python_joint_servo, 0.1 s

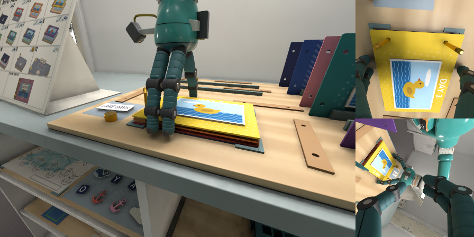R joints 115 80 -83 87 -7 87 66, 459 -147 1005, -49 81 -31, -44 8 89, 27, tips 0 -23 146, 12 22 146, -12 22 147. L joints 134 57 -101 121 -80 66 80, 418 72 808, 0 -4 -100, 99 -14 1, 126, tips 0 81 142, 12 -79 144, -12 -79 143. Torso joints 343. Base. Head 13 25. Camera 180 21 897, 88 21 -42, 23 -97 0
right.servo_j([2.011, 1.396, -1.457, 1.521, -0.129, 1.519, 1.152])
right.gripper.move(0.027)
right.move_thumb(0.000, -0.023, 0.146)
right.move_index(0.012, 0.022, 0.146)
right.move_middle(-0.012, 0.022, 0.147)
left.servo_j([2.333, 1.003, -1.756, 2.115, -1.400, 1.158, 1.393])
left.gripper.move(0.126)
left.move_thumb(0.000, 0.081, 0.142)
left.move_index(0.012, -0.079, 0.144)
left.move_middle(-0.012, -0.079, 0.143)
torso.move(0.343)
base.move(0.000, 0.000, 0.000)
head.move(0.232, 0.434)

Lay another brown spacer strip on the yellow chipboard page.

right.gripper.move(0.028)
left.servo_j([2.348, 1.012, -1.742, 2.116, -1.376, 1.175, 1.385])
left.move_index(0.012, -0.080, 0.143)
